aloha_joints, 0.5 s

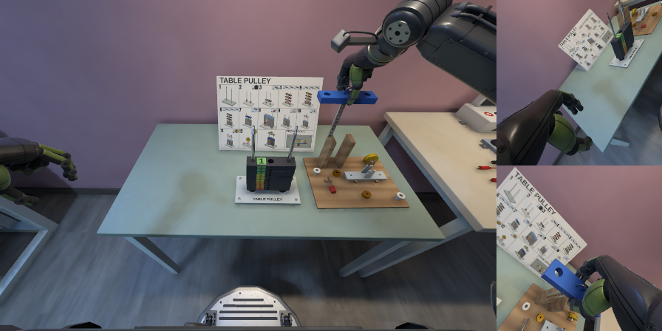R joints 105 49 -85 92 69 -81 40, 583 -271 327, 5 -13 -99, 100 2 5, 35, tips 16 21 124, 24 71 125, 6 71 126, -10 41 57, -22 42 52. L joints 119 107 -90 126 103 -80 -4, 312 393 278, 0 0 -100, -90 43 0, 53, tips 15 -13 125, 24 -80 125, 6 -81 125, -10 -40 66, -21 -40 59. Torso joints 336. Base. Head 0 49. Camera 100 0 582, 66 0 -75, 0 -100 0
[2.077, 1.874, -1.578, 2.203, 1.789, -1.396, -0.070, 0.55, 0.015, -0.013, 0.125, 0.024, -0.080, 0.125, 0.006, -0.081, 0.125, -0.010, -0.040, 0.066, -0.021, -0.040, 0.059, 1.839, 0.853, -1.488, 1.601, 1.207, -1.407, 0.690, 0.36, 0.016, 0.021, 0.124, 0.024, 0.071, 0.125, 0.006, 0.071, 0.126, -0.010, 0.041, 0.057, -0.022, 0.042, 0.052, 0.336, 0.000, 0.000, 0.000, 0.001, 0.848]

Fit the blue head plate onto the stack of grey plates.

[2.078, 1.876, -1.577, 2.203, 1.790, -1.397, -0.070, 0.55, 0.015, -0.013, 0.125, 0.024, -0.080, 0.125, 0.006, -0.081, 0.125, -0.010, -0.040, 0.066, -0.021, -0.040, 0.060, 1.870, 0.538, -1.488, 1.661, 1.181, -1.576, 1.046, 0.21, 0.017, 0.043, 0.118, 0.022, 0.062, 0.122, 0.006, 0.060, 0.122, -0.010, 0.042, 0.056, -0.022, 0.042, 0.051, 0.336, 0.000, 0.000, 0.000, 0.002, 0.848]
